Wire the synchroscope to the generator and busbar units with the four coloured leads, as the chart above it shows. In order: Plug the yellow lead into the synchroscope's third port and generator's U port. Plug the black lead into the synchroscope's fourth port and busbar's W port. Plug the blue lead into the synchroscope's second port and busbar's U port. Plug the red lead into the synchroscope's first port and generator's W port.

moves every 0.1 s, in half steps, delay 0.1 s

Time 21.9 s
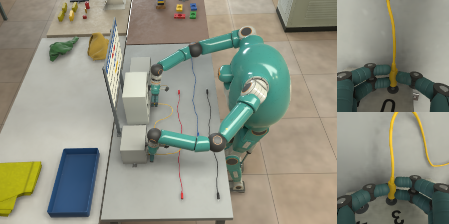C548 R471874603488594468509469405006t500487629i512511629m488509630e536821669 L468874513487597521494520402006t500513629i512489630m488490631e549824492

Rt500515491i500487492m500488494 Lt500489493m500509495
Rt500515490i500487491m500487493 Lt500487492i500512492m500511494
Lt500486490i500514491m500512493
L496500501t500485490m500513493
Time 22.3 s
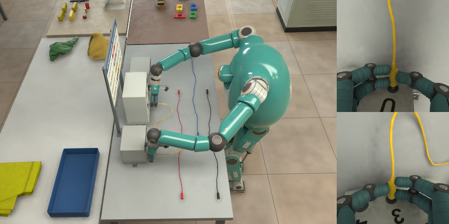C548 R471874603487594468509469405006t500487629i512510629m488509631e536820669 L468874513487597521494520402006t500513629i512489629m488490631e549824492

R493502500500498500500 L490500500
R486502501 L486500501
R483500500500498500500 L484500502
R481500501 L481500501
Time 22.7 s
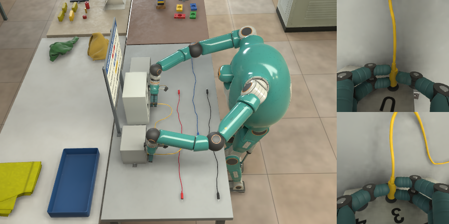C548 R470875603488594468511469406006t500487629i512510629m488509630e536820667 L467874514487597521494520402006t500513629i512489629m488490631e548824493

R477500502 L478500501
R476500500 L477500499
L480500500
Rt500516489i500488494m500487492
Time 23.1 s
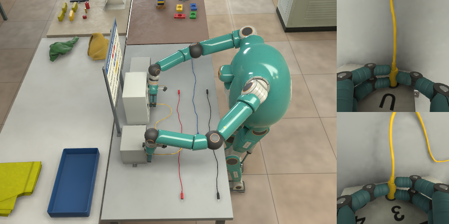C548 R469875602488594468511469406006t500487629i512510629m488508630e536819665 L465874513487597521494520402006t500513629i512489629m488490631e546824495

hold
hold
R486500501 L490500500
R491500501 L496500501
R498500501 L500502500
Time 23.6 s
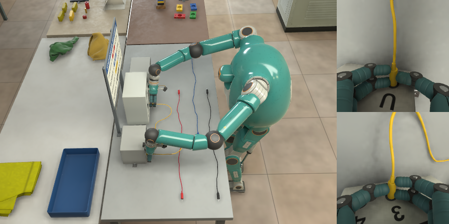C548 R469875603488594468511469406006t500487629i512511629m488509630e536819666 L465874514487597521494520402006t500513629i512489629m488490631e547824494

R503500500 L503502500
L503500500
Lt500486491i500512493m500511494
Rt500514490i500489494m500488492 Lt500489493i500510494m500508495
Rt500514491i500490495m500488493 Lt500488492i500511494m500510494
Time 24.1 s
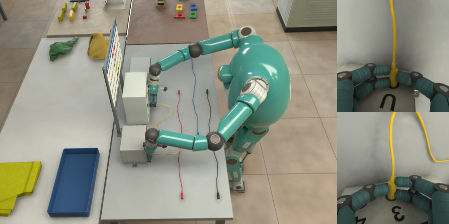C548 R469875603488594468511469406006t500487629i512510629m488509630e536820667 L466874514487597521494520402006t500513629i512489629m488490631e548824493

Rt500509495i500493497m500492496 Lt500490494i500509495m500508496
R500500500t500503498i500497499m500497499 Lt500496498i500503499m500503499
R498500501t500499500i500501500m500501500 L500500500t500501500i500499500m500499500
Rt500498500i500502500m500502500 L499502498t500502500i500498500m500498500
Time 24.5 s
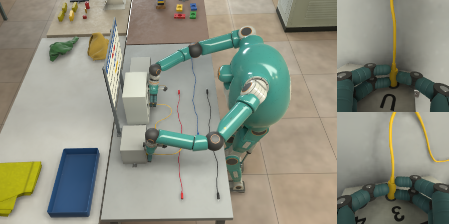C548 R469875603488594468511469406008t500486629i512511630m488509631e536820667 L466874514487597521494521402008t500514630i512488630m488489631e547824494

Rt500497500i500503499m500503500 Lt500503500i500497500m500497500
Rt500496500i500504499m500504500 Lt500504500i500496500m500496500
R500498500t500493500i500508500m500511500 L502498499t500507500i500492500m500490500
R507490503t500496500i500506501m500509500 L508490497500498500500t500505500i500494500m500492500
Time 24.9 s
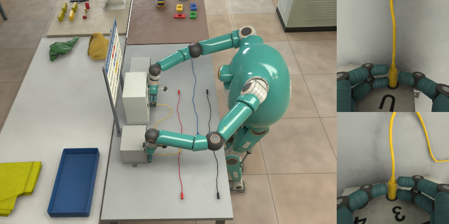C548 R469875603488594468511469406018t500481629i512516630m488515631e536820667 L466874513487597521494520402017t500518629i512483630m488484631e548824493

R517480507501504502500m500505500 L519480492500496500500m500495500
R535472514501514502500 L534468483498488504500m500499500
R551466520500522500500 L550462474496478505500
R562466522500530500500e512502575 L560464464496470508500
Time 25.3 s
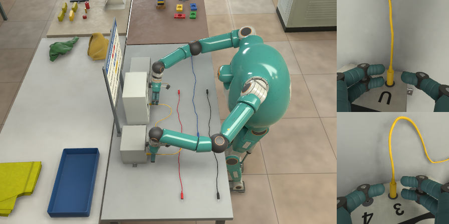C548 R475869606484594469502469405024t500479629i512520630m488520631e537821678 L473868510483597518503519402025t500521629i512480630m488479631e556822486

R566472524500536500500 L564470459496466508500
R568480523500538500500 L566476458496464508500i500500501
R566484524498538501500 L566480458496464508500
R565486522498538501500 L564484456496464508500
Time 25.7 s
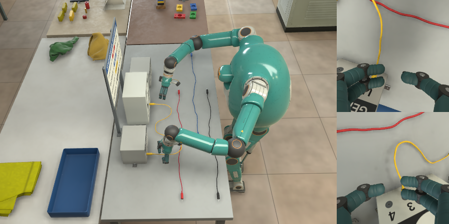C548 R490864611476594475477469408024t500479629i512520630m488520631e540822691 L487863501473596509527516405025t500522629i512480631m488479631e574814474

R565490522499538498500 L563488454496464508500
R564492520498538497500 L563494454495464506500
R561494520499538496500 L563496457496464505500e567474484
R561498520499538496500 L563498454497462502500e568506485
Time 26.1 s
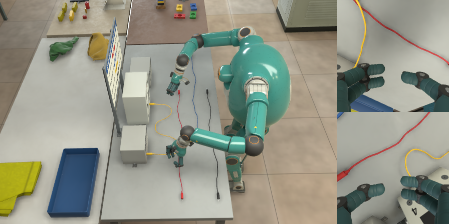C548 R503862617471594481451468419024t500479629i512520630m488520631e543825698 L500861492467594497551515415025t500522629i512480631m488479631e590803469

R561500520501538494500 L564502452498462501500
R560502521500538493500 L562504453498462501500
R560502521500536493500e503496510 L562502453497462500500
R560506521501536492500e498474514 L561504454499464498500
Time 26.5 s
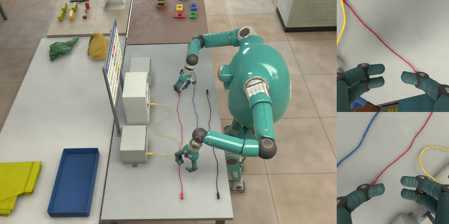C548 R516862622471595489429471435024t500479629i512520630m488520631e545827700 L513861482468594487572515432025t500521629i512480631m488480631e604808468

R558506520502538489500e494462512 L559508455500464497500
R558508520502538489500e493460510 L558510454504464495500
R558510520502536489500e491460509 L559512455504466492500
R557512521502536489500e492460506 L559514455504466492500
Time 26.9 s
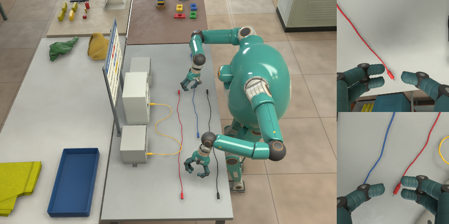C548 R529864626477597498413478457024t500479629i512520630m488520631e544819703 L526863472475595482588514454025t500522629i512480631m488480631e615813468

R557514521503536488500e494464502 L557516456506464491500
R557518521505536486500e497476500 L556520455507464490500
R556522519505536486500e496482498 L556524455507466490500
R554526517505534489500e499498498 L556526458509468491500
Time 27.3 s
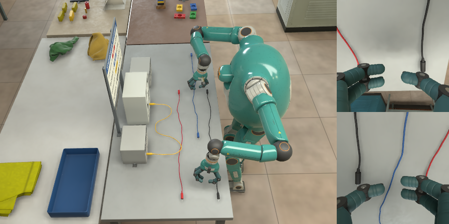C548 R542868631486599506403488481024t500479629i512520630m488520631e543813703 L539867462486597482597510479025t500522629i512480631m488480631e622816470

R552530517505532489500e502516499 L552530460507472493500
R546532516506526491500e503512500 L546532465505476494500
R541534515504522492500e500502500 L539534469504480495500
R530528511502514496500e501502502 L530530476502486496500
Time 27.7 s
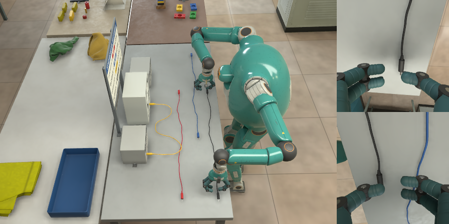C548 R552875635495599512400495501024t500479629i512520630m488520631e543814703 L549874455494599485600506498025t500521629i512480631m488480631e628818471

R520524508500508497500 L523524484500492497500
R511512505 L511512492
hold
hold
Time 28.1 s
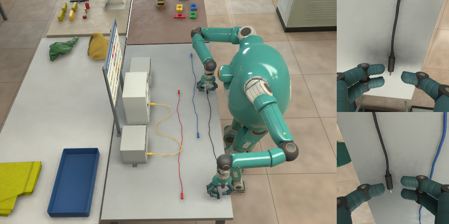C548 R555878636497599512400496504024t500479629i512520630m488520631e543816704 L552877452496599485600505502025t500522629i512480631m488480631e629820472

hold
hold
hold
L498498501
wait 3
R503506500501498502500 L498504504
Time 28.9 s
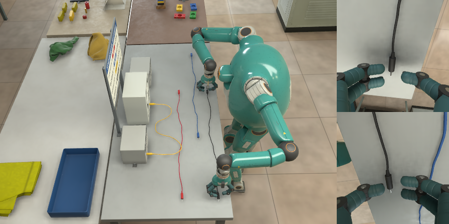C548 R555878636497599512400496504024t500479629i512520630m488520631e543816704 L552877452496599485600505501025t500521629i512480631m488480631e629819472

R504512502501494502500 L496510508502504499500
R507516503500492500500 L495516511502506499500
R507520503500492500500 L497520510
R505522504500494500500 L497522507500502500500
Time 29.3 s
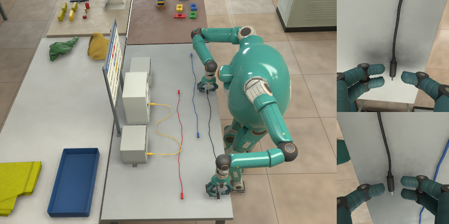C548 R556881637495599513400495499024t500479629i512520630m488520631e544818704 L551880454496599486600504499025t500521629i512480631m488480631e628820472

R503522500 L498520501
R500520500 L500520500
R500516500 L500516500
R500510500 L500510500
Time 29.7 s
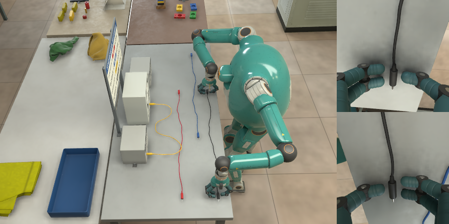C548 R557885637495599512400495498024t500479628i512520629m488520631e545820704 L551884455495599485600504498025t500522629i512480630m488480631e628822472

hold
Rt500499502i500500502
hold
Rt500503502i500497502m500496500 Lt500496501i500504501m500505500
Rt500504502m500495500 Lt500495500
R498506501i500496502m500495500 Li500504500m500506499
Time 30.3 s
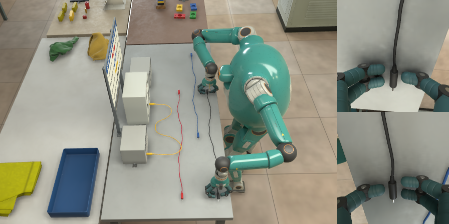C548 R557885637495599512400496498021t500481628i512519629m488518631e545820704 L551884455495599485600504498020t500519629i512482630m488482631e628822472

Rt500502501i500496501m500495499 Lt500497500i500504501m500506500
Rt500502501i500496501m500495500 Li500504501m500505500
Rt500502501i500496501m500495500 Lt500497500i500504501m500505500
Rt500503501i500497501m500495500 Lt500497500i500504501m500505500
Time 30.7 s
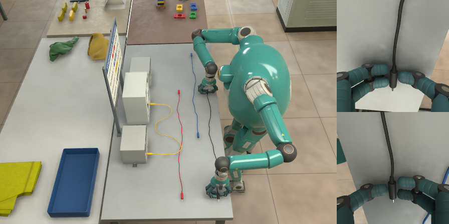C548 R557885637495599512400496498012t500484628i512514629m488512631e545820704 L551884455495599486600504498011t500516629i512487630m488488631e628822472

Rt500498501i500497501m500500499 Lt500502500i500504501m500500499
R500504500t500498501i500501501m500499499 L500502500t500502500i500501501
R500498500t500505498i500497499m500494497 L500498500t500494497i500503499m500506497
R502492499t500512494i500493497m500489495 L503490500t500486492i500507495m500511494
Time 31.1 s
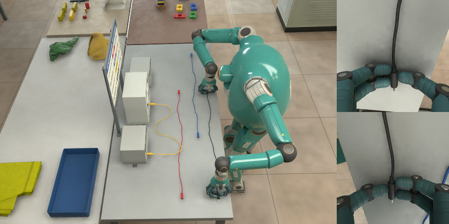C548 R557885637495599512400496498010t500484628i512512629m488511630e545820704 L550884455496599486600504498010t500516629i512490630m488489630e628822472

R500480497t500516490i500488494m500486492 L501478502t500482489i500511493m500514492
R501470494t500513492i500490495m500489494 L499470506t500485490i500512493
R500472493t500511494i500491496m500490495 L500470507t500485490i500512493m500515492
R500478493m500491496 L500478507t500484490
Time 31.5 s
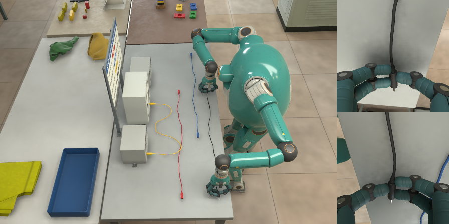C548 R557880636495599512400495498006t500487628i512511629m488509630e543817703 L551879456495599485600504498005t500513628i512490629m488491630e628820472

R499488496 L500488503i500513493
hold
R500500500
hold
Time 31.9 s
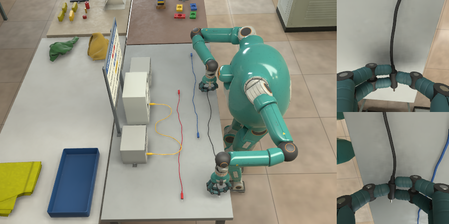C548 R557878636495599513400495498006t500487629i512511630m488509630e543817702 L551877456496599485600504498005t500513629i512491630m488491630e628819472

R500500500
hold
R494498502 L495498506500502500500
R485494503 L485496513
R471492508500498500500 L473492524500502500500
R459488512498496501500 L463488534500504500500
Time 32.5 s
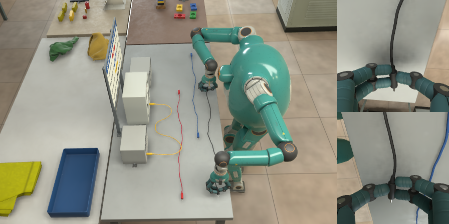C548 R555877636495599513400495498006t500487629i512511630m488509630e543815704 L549877458495599485600504497005t500513629i512491630m488491630e626819471

R452484515498492504500 L452484547498508501500
R444482521499486506500 L445482564496514501500
R441484525497480507500 L441482579494520502500
R441484528496476508500 L441482589494524502500
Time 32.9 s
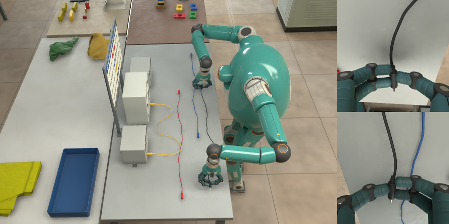C548 R543874639491599511401492490006t500487629i512511630m488509630e546810710 L538873470494598483599504489005t500513629i512491630m488491630e615816469

R445484530497474510500 L446484596494526502500
R449486532498472511500 L448486599494528505500
R452488532501472512500 L452488601494528505500
R455490533501472512500e523474532 L456490603494530505500
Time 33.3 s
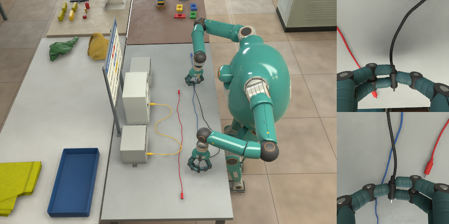C548 R531871646482598506406485471006t500487629i512511630m488509630e551805718 L527870490488597479595505470005t500513629i512491630m488491630e598810468

R456490532500472510500 L459490604494530505500
R461492531501470509500 L462492604496530505500
R463492531501470509500 L464492605496530505500e418554527
R463494531503470508500 L465494606496530505500
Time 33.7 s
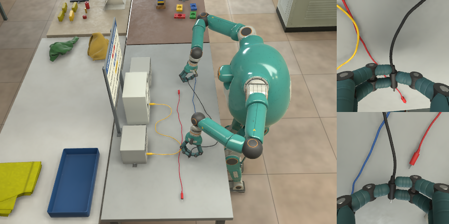C548 R522869652474596502416478451006t500487629i512511630m488509630e556801725 L518868512480595478586506450005t500513629i512491630m488491630e580814472

R463494531503470508500 L465496606496532505500
R465496533505468506500 L465494606497532507500e414540552
R467498533504468505500 L468496607498532504500e414520555
R467498533504468502500 L468496607498532501500e412504559
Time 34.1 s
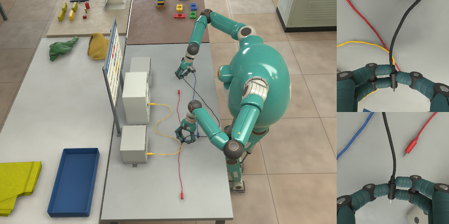C548 R513867659468595498430475433006t500487629i512511630m488509630e562798730 L511866534471594480572508431005t500513629i512491630m488491630e561823483

R467498533504468502500 L468498607499532498500e413494565
R466498532504468502500 L468498607499532496500e417490570
R466498532504468499500 L470498605498532494500e421482574
R469502532503468498500 L470502605496532491500e426492583
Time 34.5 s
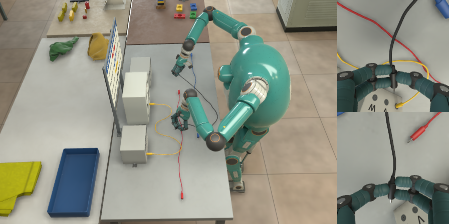C548 R506867666468594493449476417006t500487629i512511630m488509630e565796733 L504866557469594486554505416005t500513629i512491630m488491630e542821498

R466502532503468498500 L469500604496532491500e435498588
R466504532504468495500t500511493i500490494m500491496 L469502604496532488500e439484590
R466506532503466493500 L469506604495532486500e445480594
R465504533501466494500 L466506603493534487500
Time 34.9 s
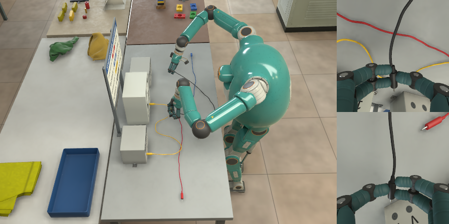C548 R499868672473596488469480407006t500487629i512511629m488509631e566796733 L497867580474596488532497405005t500513629i512491630m488491630e529819518

R463506531500466493500 L466508603493534487500
R461510531500466493500 L463508603492534486500
R461512528500470493500 L463512593493530487500
R464514526498474494500 L466514579493526490500
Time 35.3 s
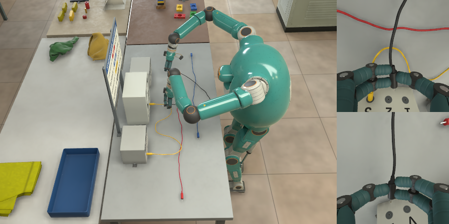C548 R490870679482597482492480402006t500487629i512511629m488509631e562799730 L489868602482598488507489401005t500513629i512491630m488491630e522817541

R465514520499478496500 L467514563494522492500
R466514517500482497500 L467514553495518494500
R469514512499486498500 L469514542498514497500
R475514510499490498500 L475514530499508498500
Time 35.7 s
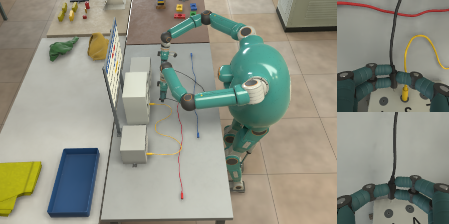C548 R483873683488597479507479402006t500487629i512511629m488509631e557803726 L481871615486598486491485402005t500513629i512491630m488491630e521816558

R485510506 L483510517500504500500
L493504507
R497500500501500502500
hold
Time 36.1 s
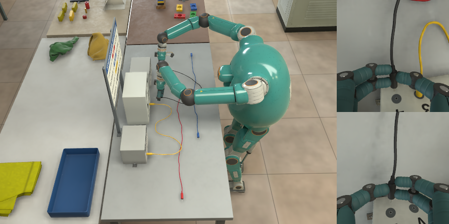C548 R480874684489597478510479403006t500487629i512511629m488509631e556804724 L478873619486598486488485402005t500513629i512491630m488491630e522816561

hold
hold
R493500500 L492504499
R483500500500498500500 L483506497499498498500
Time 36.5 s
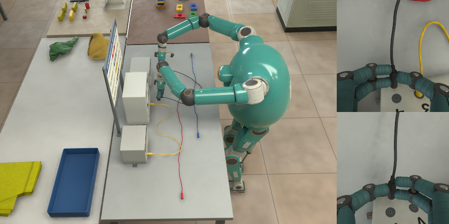C548 R479874684488597478510479403006t500487629i512511629m488509631e556804724 L478873619486598487488485402005t500513629i512491630m488491630e522816561

R476502500 L478506496
R476504500500498500500 L475506496500498497500
R478502501 L478504496
R482500498 L483500500
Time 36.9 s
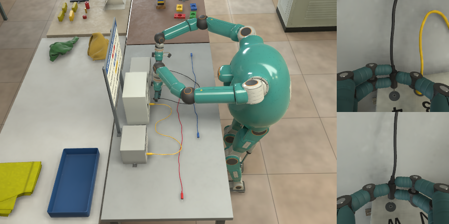C548 R474875684489597478511479403006t500487629i512511629m488509631e552806719 L473874618488598486489485402005t500513629i512491630m488491630e522815565

R486500501 L486500501
R487502499 L487500499
R488500501 L490500500
R490500500 L487502499
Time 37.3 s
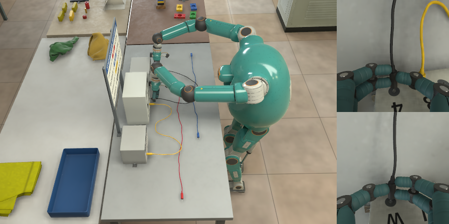C548 R471875684489597478511479403006t500487629i512511629m488509631e550806717 L470874618488598486489485402004t500512629i512491630m488491630e523815567

R492498499
Rt500513491i500489493
Rt500514490i500488492m500489495
Rt500516489i500487492m500488494
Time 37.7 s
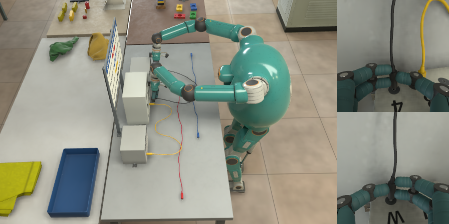C548 R471875684489597478511479403006t500487629i512511629m488509631e549807716 L470874618488598486489485402004t500512629i512491630m488491630e523815568

hold
R493500500500498500500 L492502499
R488500501 L487502499500502500500
R484500499500498500500 L484502499
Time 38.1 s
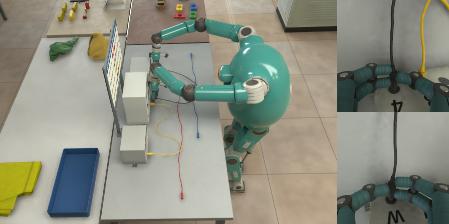C548 R470875684489597478512479403006t500487629i512511629m488509631e549807715 L469874618488598486489485402004t500512629i512491630m488491630e523814568

R482500498 L480500497
R477500499 L476500498
R477498499 L474502499
R480498500 L479502498
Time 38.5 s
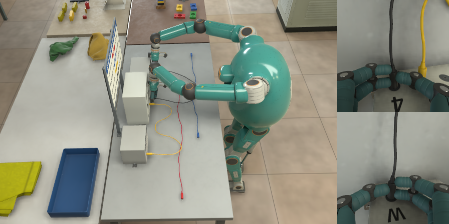C548 R469875684490597478512479403006t500487629i512511629m488509631e547807712 L468874618488598486488485402004t500513629i512491630m488491630e523814571

R482498498
hold
Ri500488494m500486491
hold
R487498499 L485502496
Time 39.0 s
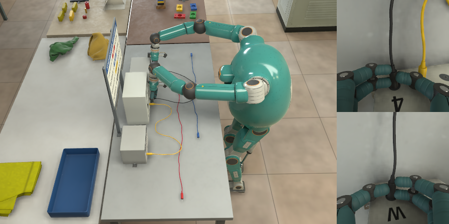C548 R468875684490597478512480403006t500487629i512511629m488508631e547808712 L468874618488598486488485402005t500513629i512491630m488491630e523814571

R492498499 L490502497
R497498500e504490505 L496502498
R502498499e505490506 L502502496
R503498498e504494505 L503502498
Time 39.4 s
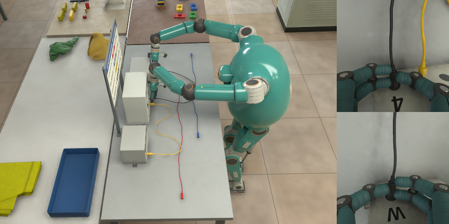C548 R469875684489597478512480403006t500487629i512511630m488508631e548806714 L468874618487598487488485402004t500512629i512491630m488491631e523814569

hold
hold
R499498498t500510494i500493496m500491495 L500502497
Rt500502499i500498499m500498499 L499502498t500492495i500505496m500507496
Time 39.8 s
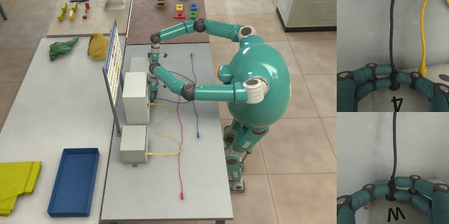C548 R469875684489597478512479403006t500487629i512511630m488508631e548806714 L468874618488598487488485402004t500512629i512491630m488491631e523814569

Rt500499500i500501500m500501500 Lt500503500i500495499m500495499
Rt500498500i500502500m500503500 Lt500509502i500490500m500489500
Rt500497500i500503500m500504500 Lt500510502i500489500m500489500
R501498502t500494500i500506500m500509500 Lt500507501i500492501m500492501
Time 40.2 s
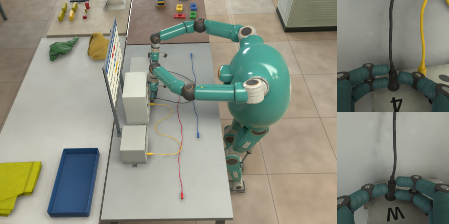C548 R469875684489597478512479403011t500484629i512513630m488511631e548806714 L468875618488598486488485402020t500519630i512483630m488482630e523814569

R508490504t500492501i500507500m500509500 L507488500500498500500t500502500i500497501m500497501
R517480507500504500500t500496500 L518478497501494502500
R531470515502514503500t500499500 L530468491505488506500t500499499
R542466521502522506500 L542464482506480508500i500501500m500501500
